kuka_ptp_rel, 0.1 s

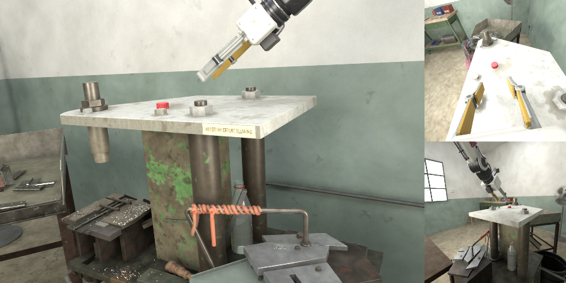R joints 36 20 115 0 -7 0, 552 -383 510, 64 -46 -62, -58 -81 0, 62. Camera 738 384 547, -22 -94 -25, -97 24 -7

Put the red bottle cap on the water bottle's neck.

PTP_REL {A1 0.20, A2 2.85, A3 -3.00, A4 -0.51, A5 -1.19, A6 0.45}
